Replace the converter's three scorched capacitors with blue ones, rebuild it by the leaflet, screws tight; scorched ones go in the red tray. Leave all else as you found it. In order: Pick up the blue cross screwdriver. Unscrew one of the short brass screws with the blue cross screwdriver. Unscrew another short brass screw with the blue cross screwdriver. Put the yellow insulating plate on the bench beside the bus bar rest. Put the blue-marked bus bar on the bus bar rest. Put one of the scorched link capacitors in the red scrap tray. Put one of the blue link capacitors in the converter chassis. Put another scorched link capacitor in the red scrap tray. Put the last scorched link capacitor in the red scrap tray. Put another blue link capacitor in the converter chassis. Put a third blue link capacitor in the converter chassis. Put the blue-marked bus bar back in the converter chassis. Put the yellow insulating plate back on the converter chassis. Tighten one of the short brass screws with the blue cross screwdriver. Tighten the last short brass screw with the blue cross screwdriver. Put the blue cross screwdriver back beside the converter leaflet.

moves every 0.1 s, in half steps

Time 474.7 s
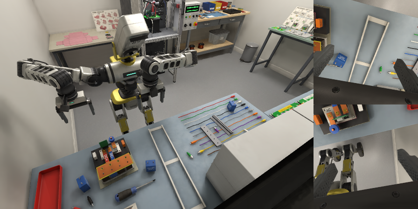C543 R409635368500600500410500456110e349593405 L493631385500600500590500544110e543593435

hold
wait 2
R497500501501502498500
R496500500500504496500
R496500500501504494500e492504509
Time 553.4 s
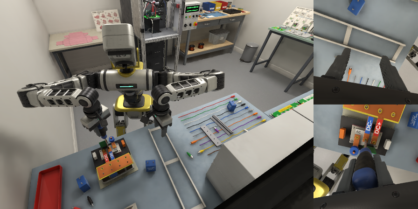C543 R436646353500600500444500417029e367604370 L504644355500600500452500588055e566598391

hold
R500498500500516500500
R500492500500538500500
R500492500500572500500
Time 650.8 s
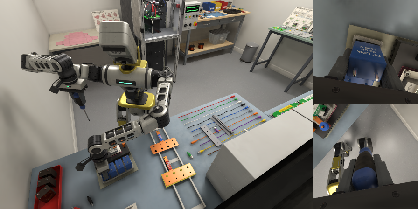C543 R404629388500600500401500511029e343593421 L436689324496599488452509587050e503624360

L503508502509500496500
L502512501513500494500
L503514499515500495500
L502514497512500496500
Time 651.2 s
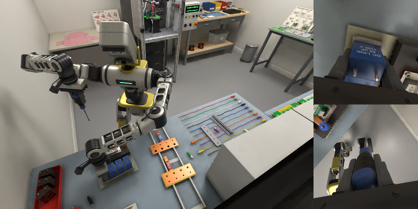C543 R404629388500600500401500511029e343593421 L436691324499600495452503588050e500626361

L502514497509500496500
L501508498507500497500
hold
hold
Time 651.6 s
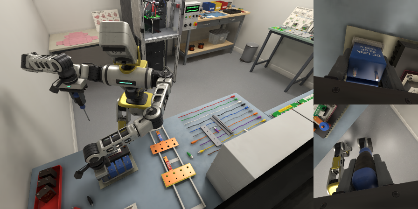C543 R404629388500600500401500511029e343593421 L436692323500600500452500588050e496628362

L503502499500500500522
hold
hold
hold
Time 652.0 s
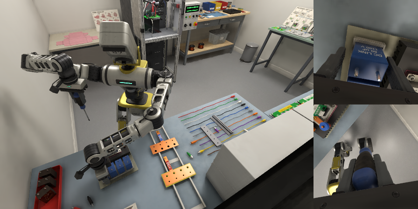C543 R404629388500600500401500511029e343593421 L437693323500600500452500588072e497628362

hold
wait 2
L499488502
L499474502
L500456500
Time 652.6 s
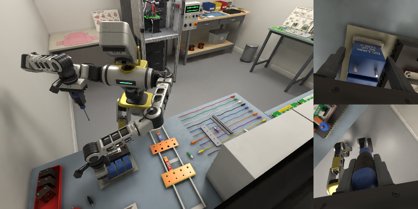C543 R404629388500600500401500511029e343593421 L436690323500600500452500588072e497627362

L500442500
L503432502
L510436506
L527452517
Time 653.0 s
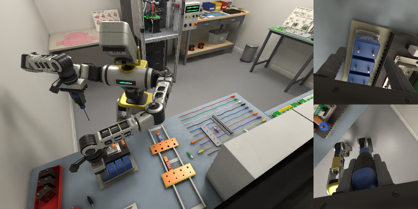C543 R404629388500600500401500511029e343593421 L437676324500600500452500588072e499620362

L549470527500502500503
L571490541500504500500
L584506551500504500500
L591514555501504498500
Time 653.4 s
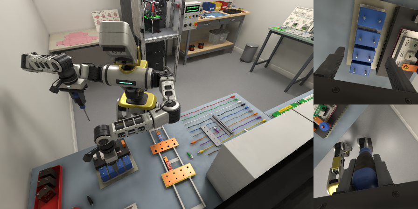C543 R404629388500600500401500511029e343593421 L449673331500600499454501589075e518617361

L593514556503506499500
L593512556
L593512556500504500503
L593514556501506498500e593500540
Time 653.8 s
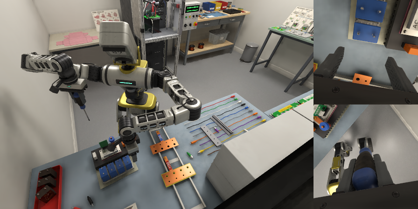C543 R404629388500600500401500511029e343593421 L472676344500600499457501590078e541617366

L594514557
L594514557503504499500
L593514556502504501500
L587514553500504500500
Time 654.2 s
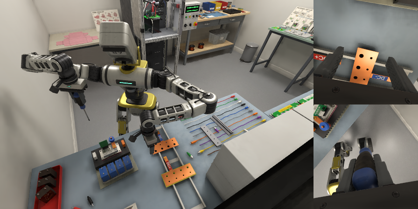C543 R404629388500600500401500511029e343593421 L490678355500600500460500592078e561619378

L581512548501504498500
L562510537501504498500
L539506524
L519504511
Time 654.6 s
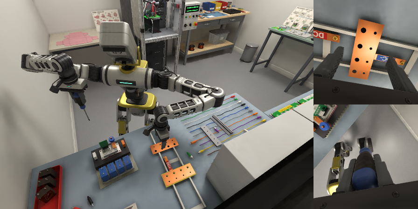C543 R404629388500600500401500511029e343593421 L506681365500600499463501593078e573622391

hold
hold
hold
L500514500
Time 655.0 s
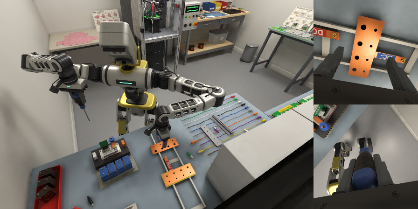C543 R404629388500600500401500511029e343593421 L506681365500600500463500593078e574622392

L500530500
L500548500
L500558500e499514495
L501556498e496514495
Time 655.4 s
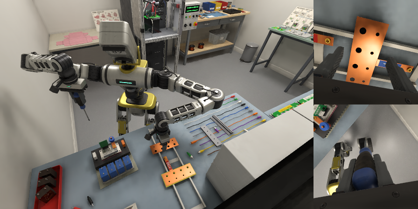C543 R404629388500600500401500511029e343593421 L506692365500600500463500593078e573625391

L501548498e497514493
L500532500e498510496
L500516500
L500508500
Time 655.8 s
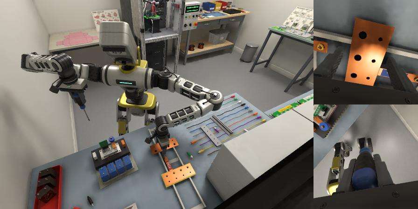C543 R404629388500600500401500511029e343593421 L507698365500600500463500593078e572627390

L500502500
hold
L500500500500500500460
L500500500500500500460
L500500500500500500460
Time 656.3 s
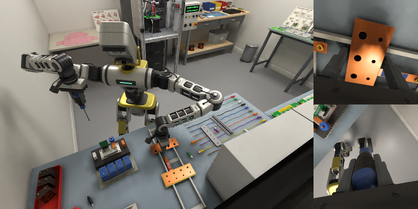C543 R404629388500600500401500511029e343593421 L506698365500600500463500593058e572627390

L500500500500500500460
L500500500500500500490
L500500500500500500490
L500500500500500500490
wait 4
L500492500
L500482500
L500466500
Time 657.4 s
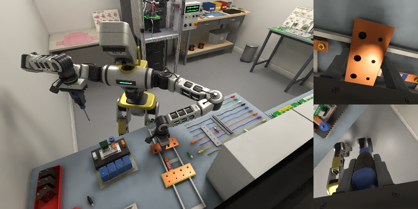C543 R404629388500600500401500511029e343593421 L507697365500600500463500593058e573627390

L500452500
L497434498
L493424496500498500500
L481424489501496498500
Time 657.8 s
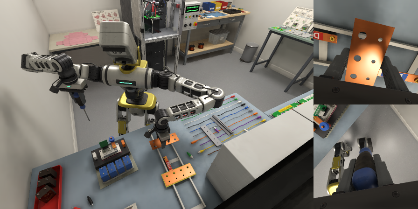C543 R404629388500600500401500511029e343593421 L506683365500600499462500592058e573623391

L469432481501496498500e470464468
L450452470500496500500
L433472460
L421488453500496500500
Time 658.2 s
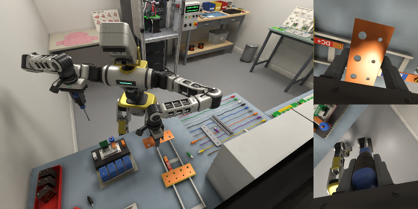C543 R404629388500600500401500511029e343593421 L495672358500600500459500591058e564616381

L414496448500496500500
L413500447500496500500
L414500448499496502500
L414500448499496502500
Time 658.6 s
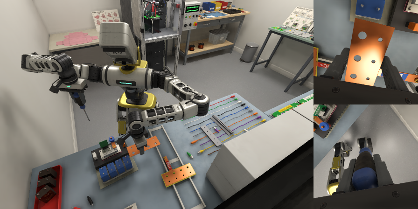C543 R404629388500600500401500511029e343593421 L476672347501600500456500590058e545615368

L414500446
L414500446500496500500
L414500448
L419498452497496501500
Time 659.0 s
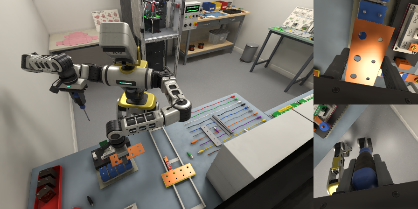C543 R404629388500600500401500511029e343593421 L457672336501600501454499589058e524616362

L427500454
L447500464
L467500478499498502500
L486498489
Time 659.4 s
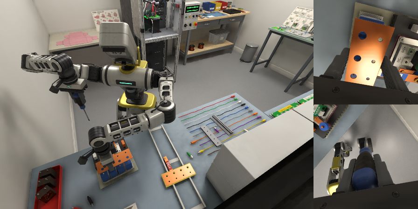C543 R404629388500600500401500511029e343593421 L445672329500600500453500588058e509617361

L496500495
hold
hold
L502498501
L502500501
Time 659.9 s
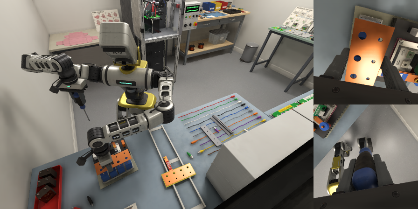C543 R404629388500600500401500511029e343593421 L444672328500600500452500588058e509617361

L502508501
L502520501
L502526501499500502500
L500528500
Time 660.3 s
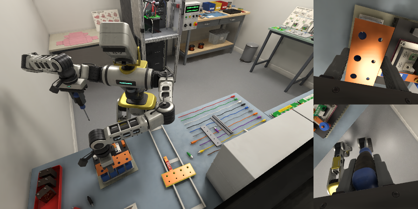C543 R404629388500600500401500511029e343593421 L445676328499600499452500588058e509619360

L500522500
L500516500
L500512500
L500510500
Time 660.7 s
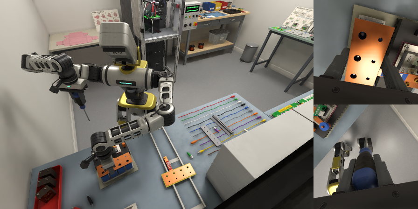C543 R404629388500600500401500511029e343593421 L444680328499600499452500588058e510621360

L500508500
L500506500
L500508500
L500512500
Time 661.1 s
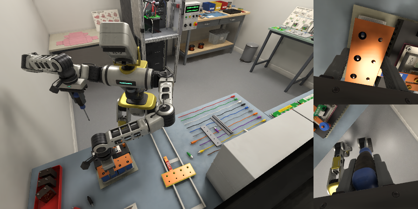C543 R404629388500600500401500511029e343593421 L444682328499600499452500588058e509622360

L502510501
L502506501
L500502500
hold
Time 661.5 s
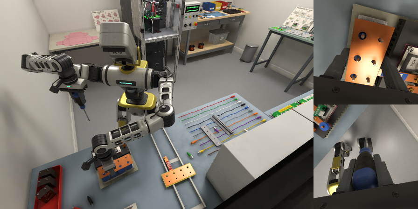C543 R404629388500600500401500511029e343593421 L445684328499600499452500588058e509623360

L500500500500500500500
hold
L500502500499500502520
hold
hold
